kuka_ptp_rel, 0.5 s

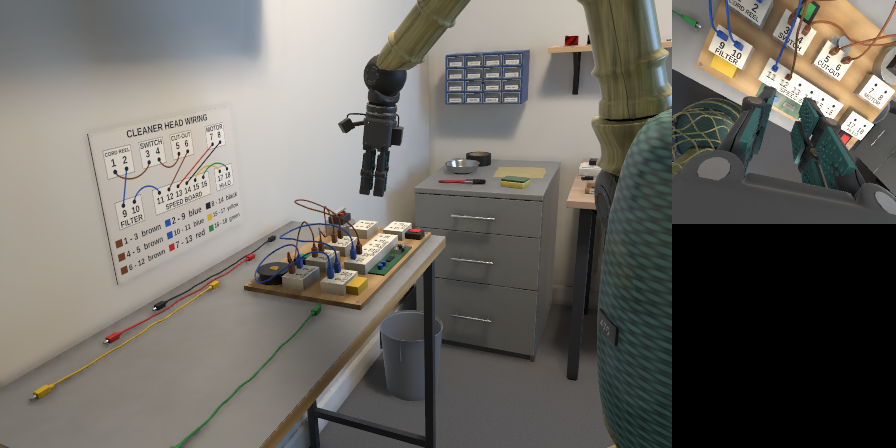R joints 170 -2 -34 125 15 -40 -36, 520 -468 204, 14 -3 -99, -14 -99 1, 30. Torso joints 476. Camera 500 701 499, 9 -95 -31, -100 -7 -6

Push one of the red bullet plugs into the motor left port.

PTP_REL {A1 -9.16, A2 -1.72, A3 3.38, A4 -16.30, A5 -8.53, A6 -20.79, A7 -12.77}
